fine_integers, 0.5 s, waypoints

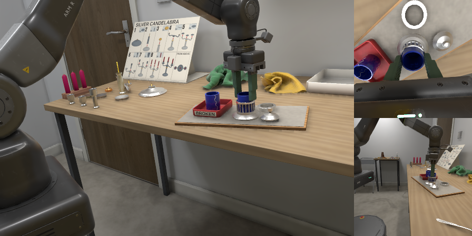R 671 -39 74, 0 0 -100, 0 -100 0, 44. Camera 43 -662 335, 50 80 -33, 81 -57 -12
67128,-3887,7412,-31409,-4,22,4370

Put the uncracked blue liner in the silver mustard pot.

67140,-3926,7396,-31407,0,8,5669
